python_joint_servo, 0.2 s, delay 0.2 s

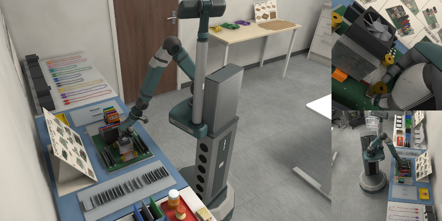R joints -66 26 130 -13 0, 241 437 58, 0 0 -100, 41 91 0, 14, tips 15 27 125, 15 67 126, 6 45 65. Torso joints 602. Base. Camera -746 1118 1064, 57 -59 -57, -72 -70 -1
arm.servo_j([-1.147, 0.449, 2.273, -0.223, 0.001])
arm.gripper.move(0.014)
arm.move_thumb(0.015, 0.027, 0.125)
arm.move_index(0.015, 0.067, 0.126)
arm.move_middle(0.006, 0.045, 0.065)
torso.move(0.602)
base.move(0.000, 0.000, 0.000)

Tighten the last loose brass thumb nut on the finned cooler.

arm.servo_j([-1.140, 0.451, 2.272, -0.225, 0.000])
arm.gripper.move(0.016)
arm.move_thumb(0.015, 0.025, 0.125)
arm.move_index(0.015, 0.068, 0.126)
arm.move_middle(0.006, 0.043, 0.071)
